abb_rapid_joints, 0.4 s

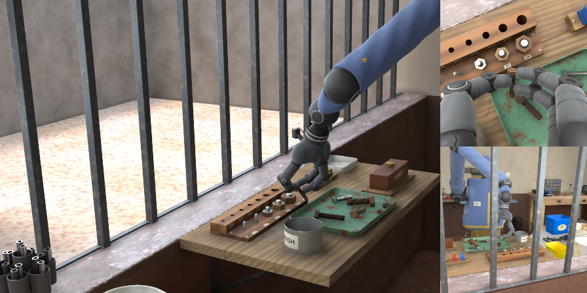R joints 137 -8 -128 103 -50 14 -65, 759 181 82, 42 -6 -91, -15 -99 -1, 5, tips 0 -15 158, 15 13 160, -15 11 159. Torso joints 510. Base. Camera -481 1350 684, 78 -57 -27, -60 -80 -4
MoveAbsJ [137.0,-7.6,-127.5,102.5,-49.8,14.3,-64.8], vmax, fine, tool0;
g_MoveTo 4.6;
Set_thumb [0.0,-15.0,157.7];
Set_index [15.2,13.0,159.6];
Set_middle [-15.2,11.1,158.8];
Set_torso [510.5];
Set_base [0.0,0.0,0.0];

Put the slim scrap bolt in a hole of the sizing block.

MoveAbsJ [137.7,-12.8,-131.2,109.7,-39.1,-24.0,-75.2], vmax, fine, tool0;
g_MoveTo 0.0;
Set_thumb [0.0,-10.0,155.6];
Set_index [15.2,8.7,157.8];
Set_middle [-15.2,7.8,157.3];
